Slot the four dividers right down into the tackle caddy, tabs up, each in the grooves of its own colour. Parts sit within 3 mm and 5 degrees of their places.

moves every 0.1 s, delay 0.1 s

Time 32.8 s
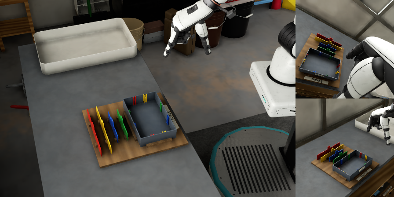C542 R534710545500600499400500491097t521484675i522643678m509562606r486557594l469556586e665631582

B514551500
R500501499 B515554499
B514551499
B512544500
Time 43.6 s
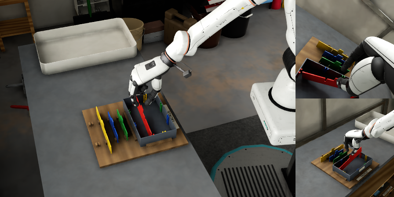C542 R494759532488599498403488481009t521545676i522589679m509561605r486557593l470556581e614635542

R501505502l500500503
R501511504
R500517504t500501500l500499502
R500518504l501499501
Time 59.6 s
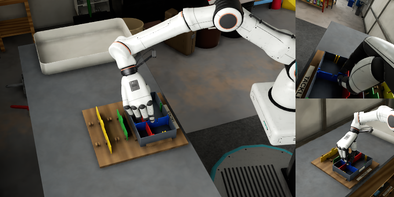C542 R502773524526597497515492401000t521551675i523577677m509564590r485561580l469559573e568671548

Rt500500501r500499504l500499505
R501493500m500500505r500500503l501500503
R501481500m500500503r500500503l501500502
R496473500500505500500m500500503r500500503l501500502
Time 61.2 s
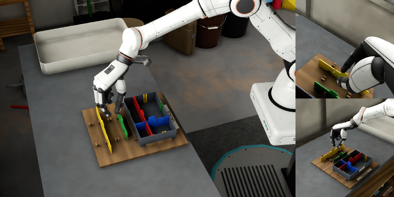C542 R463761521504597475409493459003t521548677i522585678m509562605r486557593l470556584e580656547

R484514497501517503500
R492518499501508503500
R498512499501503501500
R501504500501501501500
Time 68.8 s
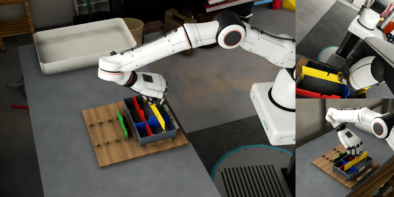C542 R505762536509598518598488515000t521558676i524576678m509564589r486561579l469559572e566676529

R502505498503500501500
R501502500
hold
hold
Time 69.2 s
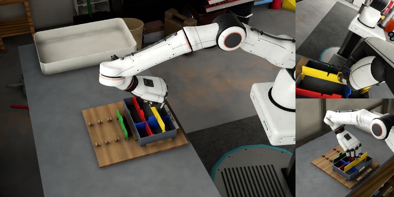C542 R505764536508597522598488515000t522558676i524576678m509564589r486561579l469559572e566676527

R502507500501500501500
R502514499503500501500
R501517499
R501515500
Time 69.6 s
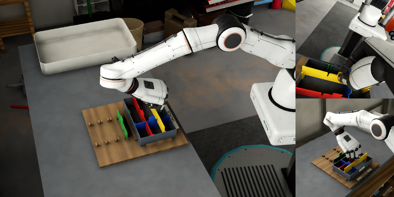C542 R506767535508597524598489515000t522558676i524576678m509564589r486561579l469559572e566677527

R501512501
R501511501
R501506501
R501502501
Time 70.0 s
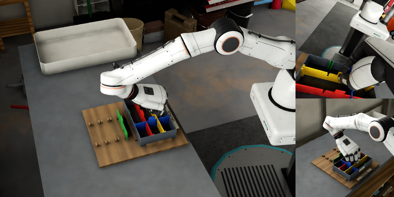C542 R505773535508597525598489514000t522558676i524576678m509564589r486561579l469559572e564680526

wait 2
Rt503515495i502484494
Rt500499500i500499500
Ri500501500
Rt500499500i500501500
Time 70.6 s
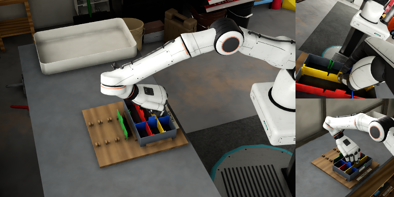C542 R505773535507597525598489515000t521558676i523577678m509564589r486561579l469559572e564680526

Rt500499500i500502500
Rt501498500i500502500
Rt500493500i499507500m500497504r500498505l501498504
Rt500492500m500499505l500498504
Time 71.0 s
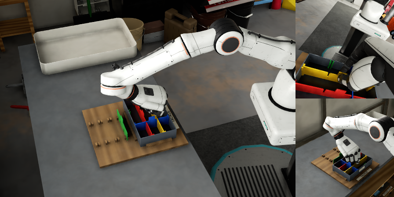C542 R505773535507597525598489514000t521555676i523579678m509564589r486561579l469559572e564680526

Rt500495500i499505500m500498510r500498510l501497508
Rm500500506r500498507l500499505
R502494501500500501500r500500505l501500505
R502482501499500504500m499500503r500500503l501500502
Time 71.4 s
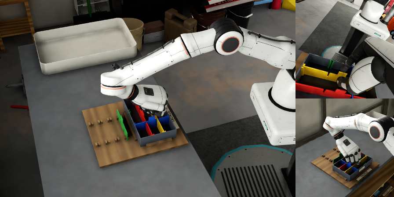C542 R505773535507597525598489514004t521549676i522585678m509562598r486558588l469556580e564680526

R501473500499495506500r500500503l501500502
R499471500498487507500m499500503l500500502
R496479499498479505500m500500503r500499502l500500502
R493490498499471502500m500500503r500499502
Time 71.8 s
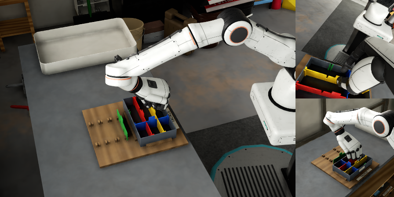C542 R505763535497597523597497524003t522549676i522585678m509562601r486558592l469556582e571668526

R491498497500465500500m500500503l501499501
R490500498501464500500m500500502l501499501
R489500499501465501500
R489500499500465501500
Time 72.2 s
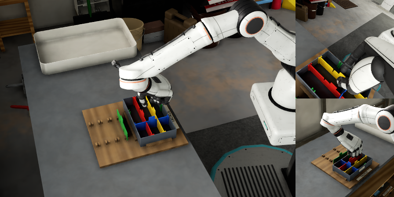C542 R500761534485597517574500567003t522549676i522585678m509562605r486557594l470556584e580659523

R489500499500465500500
R489500499500464500500
R488500499500464500500
R488500499500464500500
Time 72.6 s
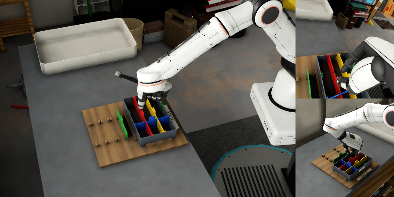C542 R494761532479598506529501596003t522549676i522585678m509562605r486557594l470555585e589650523

R488500499499465500500
R488500500499465500500
R487500500500464501500
R487500499500465501500
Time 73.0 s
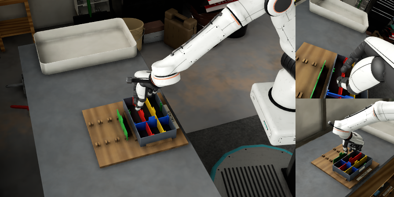C542 R489761531480598492475502597003t522549676i522585678m509562605r486557594l470555585e598643528

R487500499499465500500
R488501499499466499500
R490501499499470500500
R492500500499478500500
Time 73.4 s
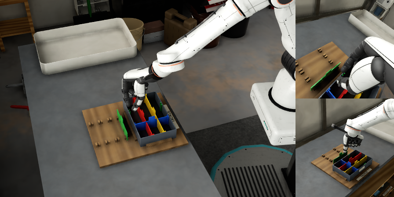C542 R483761529488598482429504570003t522549676i522585678m509562605r486557594l470555585e602640534

R494500501500483500500
R495501500500485500500
R495501499499485500500
R495500500499486500500
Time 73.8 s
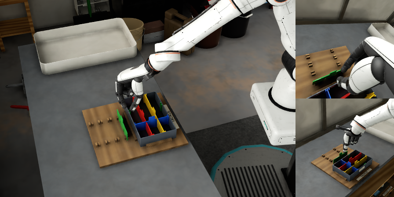C542 R480761528495598479410505544003t522549676i522585678m509562605r486557594l470555585e601641538

R495501500499487500500
R496501499499487500500
R496501499499487500500
R495500499499488500500
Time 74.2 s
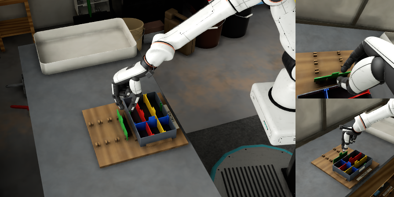C542 R478761528499598479403505525003t522549676i522585678m509562605r486557594l470555585e598642540

R495501498499487500500
R495502498499485501500
R495503499499484502500
R495503498499483502500
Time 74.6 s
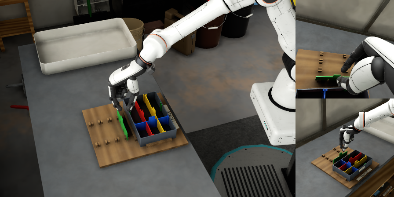C542 R476761527503598479400504507003t522549676i522585678m509562605r486557594l470555585e595644542

R495504498499485503500
R497508498498490506500
R500511498497495508500
R502513500497498509500
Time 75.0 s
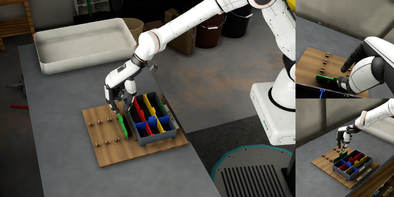C542 R473763527502598479401499486003t522549676i522585678m509562605r486557594l470555585e591646544

R502509502
hold
hold
hold
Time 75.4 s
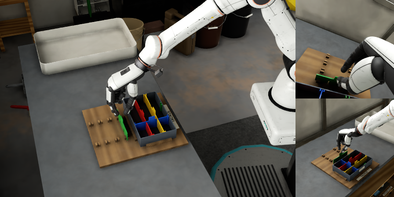C542 R473767527495597477402492484003t522549676i522585678m509562605r486557594l470555585e591647545

R501501500
R501502500500500501500
R501506500
R502512500
R502515500
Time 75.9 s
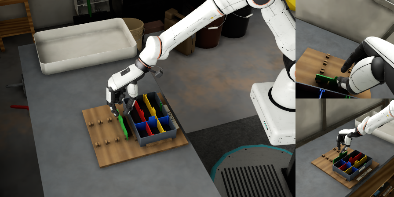C542 R473768527495597477402491485003t522549676i522585678m509562605r486557594l470555585e590648545

R501514500t500501500i500498500
R501509500500501501500t500504500i500495500
R501505500
Rt500504500i501495500
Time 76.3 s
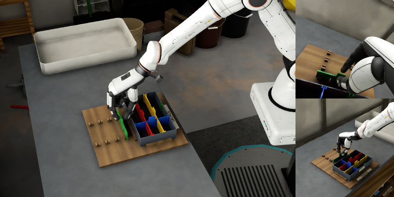C542 R473773527494597477402491485000t522551676i522582678m509562605r486557594l470555585e588649545

Rt500504500i501495500
Ri501495500
Rt499504500i500495500
R501501500t500499500i500498500
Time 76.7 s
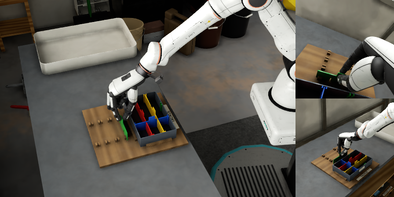C542 R473773527494597477402491485000t522555676i523577679m509562605r486557594l470555585e588649545

R501501500t501510497i502489496m500500498r500501498l500500499
R501496500t502522491i504478490m500500495r500500496l501500496
R501486500t504532486i506470485r500500496
R502472501m500500495r500500496l501501496
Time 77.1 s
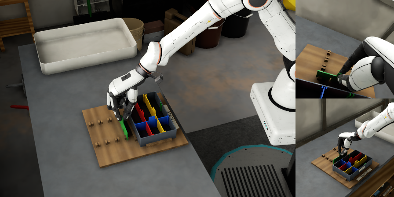C542 R473773527494597477402491485000t522556676i524574678m509562603r486557592l470555583e588649545

R502459501t504530488m500500496r500500496l501501496
R505455503501494500500m500500496r500500496
R511467508502481500500m500500496r500501496l500501497
R515482513502471500500m500500496r499501496l500501497
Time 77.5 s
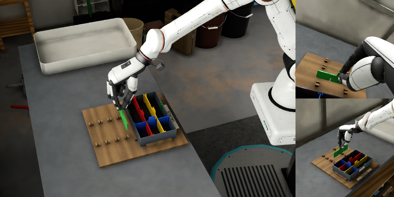C542 R475755527494597478403489478000t521557676i523574678m509562597r486557587l471556578e597643546

R517493516501466500500m500500496r499501496l500501497
R519499515501464500500m500500496r499501496l500501497
R519502515500463500500
R519502515500463500500m500501497r500502498l500501498
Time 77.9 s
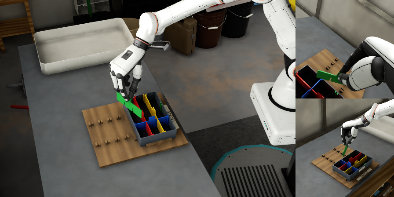C542 R482751533503598481427490433000t521557676i523574678m509562592r486558582l469558574e590648552

R519502515500463500500
R519501514500463500500
R519501514500464500500m500501499r499502499l500501499
R518502513500466499500
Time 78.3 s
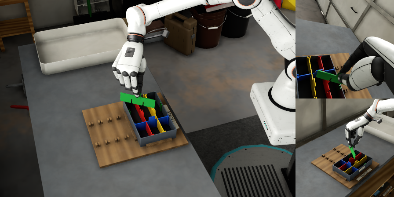C542 R491751539510599486474489404000t521557676i523574678m509563590r486559580l469559573e581657557

R516504512500469499500
R512509508499476499500
R507516504499487498500
R504518501500495498500
